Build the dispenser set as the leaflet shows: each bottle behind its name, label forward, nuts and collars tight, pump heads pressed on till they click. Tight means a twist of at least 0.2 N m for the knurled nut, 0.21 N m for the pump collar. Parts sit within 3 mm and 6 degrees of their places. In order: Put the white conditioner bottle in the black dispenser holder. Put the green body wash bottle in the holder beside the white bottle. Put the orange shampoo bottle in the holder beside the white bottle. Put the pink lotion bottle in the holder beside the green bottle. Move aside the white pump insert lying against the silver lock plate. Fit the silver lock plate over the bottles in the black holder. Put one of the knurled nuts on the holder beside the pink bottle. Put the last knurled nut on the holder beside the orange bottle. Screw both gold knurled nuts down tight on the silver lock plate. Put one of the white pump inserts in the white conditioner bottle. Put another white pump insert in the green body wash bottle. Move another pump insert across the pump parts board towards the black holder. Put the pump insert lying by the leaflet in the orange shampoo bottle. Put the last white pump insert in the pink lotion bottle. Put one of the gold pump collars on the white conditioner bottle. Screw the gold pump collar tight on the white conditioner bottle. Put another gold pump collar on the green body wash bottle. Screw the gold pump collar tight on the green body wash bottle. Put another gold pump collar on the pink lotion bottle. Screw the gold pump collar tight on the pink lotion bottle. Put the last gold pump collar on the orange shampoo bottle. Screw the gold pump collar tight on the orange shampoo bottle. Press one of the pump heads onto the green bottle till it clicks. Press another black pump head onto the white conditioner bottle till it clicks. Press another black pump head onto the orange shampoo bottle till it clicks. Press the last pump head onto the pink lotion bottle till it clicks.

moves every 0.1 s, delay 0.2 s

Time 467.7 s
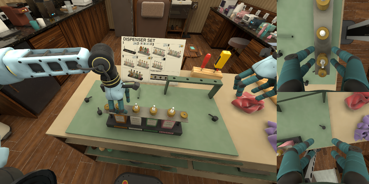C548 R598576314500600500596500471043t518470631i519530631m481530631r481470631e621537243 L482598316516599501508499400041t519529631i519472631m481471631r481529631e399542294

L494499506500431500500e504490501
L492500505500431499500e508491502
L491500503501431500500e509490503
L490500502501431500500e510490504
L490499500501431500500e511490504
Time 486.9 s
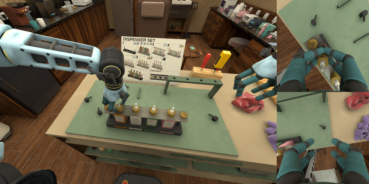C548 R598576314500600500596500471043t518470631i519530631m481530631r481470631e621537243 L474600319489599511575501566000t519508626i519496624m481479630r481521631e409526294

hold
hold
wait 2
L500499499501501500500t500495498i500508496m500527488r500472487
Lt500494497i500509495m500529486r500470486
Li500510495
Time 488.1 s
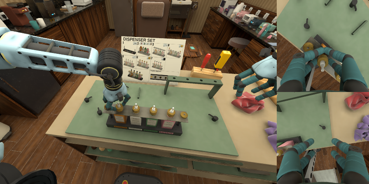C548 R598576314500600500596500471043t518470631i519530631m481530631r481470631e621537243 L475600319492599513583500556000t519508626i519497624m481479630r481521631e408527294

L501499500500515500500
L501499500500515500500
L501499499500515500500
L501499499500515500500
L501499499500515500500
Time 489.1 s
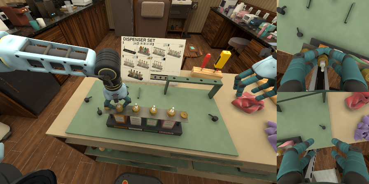C548 R598576314500600500596500471043t518470631i519530631m481530631r481470631e621537243 L477600320497599516599500515000t519508626i519497624m481479630r481521631e405529294

L501499499500515500500
L501499499500514500500
L501499499500512500500
L499500499500499500500
hold
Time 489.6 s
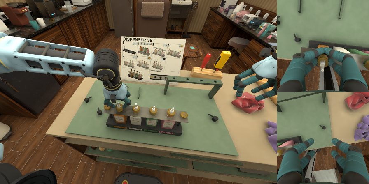C548 R598576314500600500596500471043t518470631i519530631m481530631r481470631e621537243 L478600320501599516600500496000t519508626i519497624m481479630r481521631e404530293

hold
hold
hold
L500499499500506500500
L501499499500511500500
L501499499500510500500
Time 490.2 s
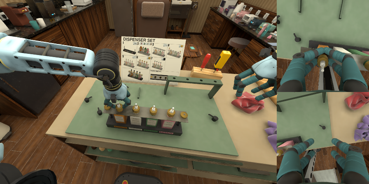C548 R598576314500600500596500471043t518470631i519530631m481530631r481470631e621537243 L477600320500599516600500501000t519508626i519497624m481479630r481521631e405530294

L500499499500506500500
hold
hold
hold
L500499498500505500500
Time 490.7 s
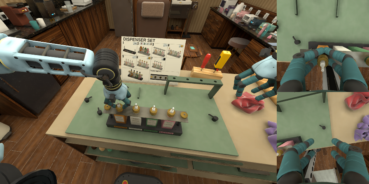C548 R598576314500600500596500471043t518470631i519530631m481530631r481470631e621537243 L478600320501599516600500491000t519508626i519497624m481479630r481521631e404530294

L500499498500509500500
hold
hold
hold
hold
L500500499500504500500
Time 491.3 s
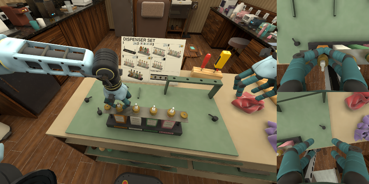C548 R598576314500600500596500471043t518470631i519530631m481530631r481470631e621537243 L478600320502599516599500484000t519508626i519497624m481479630r481521631e404531293

L500500499500506500500
L500499499500506500500
hold
hold
hold
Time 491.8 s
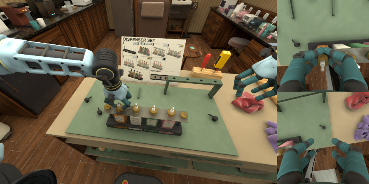C548 R598576314500600500596500471043t518470631i519530631m481530631r481470631e621537243 L479600320503599515598500479000t519508626i519497624m481479630r481521631e404531294

hold
L499499499500500500500t500500499i500501499m500521491r500478491
Lt500511503i500487505m500505498r500494498
Lt500519505i500476507m500494501r500506501
Lt500518505i500477506m500492501r500508501
L499498499500502500500t500510502m500492501r500508500
Lt500504500m500496500r500504500
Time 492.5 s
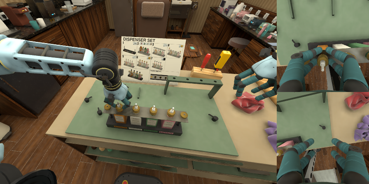C548 R598576314500600500596500471043t518470631i519530631m481530631r481470631e621537243 L478600320503599515598500480024t519522630i519482630m481476631r481524631e404531294

hold
hold
hold
L499486497501495500500t500499500i500502500m500502500r500498500
L498475500502489501500i500500499m500501500r500499500
L497479518503484501500i500499500e508488499
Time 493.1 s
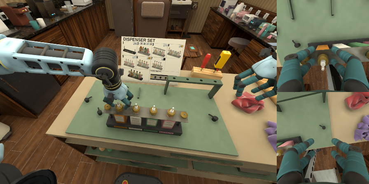C548 R598576314500600500596500471043t518470631i519530631m481530631r481470631e621537243 L478599320503599515598500478041t519529631i519472631m481471631r481529631e403531293

L496495540503481501500i500499500e514495507
L495514558504481501500e519504514
L495527566504483501500e522511519
L494533568505484501500
L494535569505485500500
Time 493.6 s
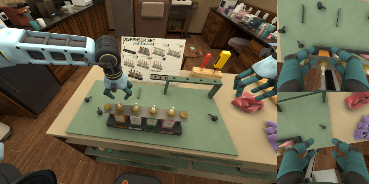C548 R598576315500600500596500471043t518470631i519530631m481530631r481470631e621537243 L477596334498598519600502502040t519528631i519472631m481472631r481528631e409529297

L494535568506485500500
L494536568506486500500
L494534566506487500500
L494532561506488499500
L495526550505490499500
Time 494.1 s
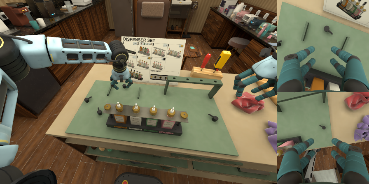C548 R598576314500600500596500471043t518470631i519530631m481530631r481470631e621537243 L475611363492597523597502525040t519528631i519472631m481472631r481528631e422539306

L496520537505492500500
L498512522504495500500
hold
hold
hold
